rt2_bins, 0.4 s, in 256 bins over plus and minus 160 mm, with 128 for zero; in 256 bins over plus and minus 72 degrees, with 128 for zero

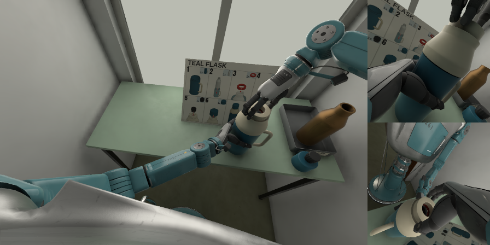R 495 -144 262, 0 1 -100, -61 79 1, 76, tips 15 1 124, 24 92 126, 6 92 125. L 486 -149 110, 22 -93 -31, -97 -23 0, 96, tips 16 -2 126, 22 -117 115, 5 -115 122. Camera 133 18 642, 55 14 -83, 25 -97 0

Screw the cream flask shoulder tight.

0 128 128 129 128 129 170 53 128 128 128 128 128 128 128 128 128 128 128 128 128 128 128 31 128 128 128 128 128 128 128 128 128
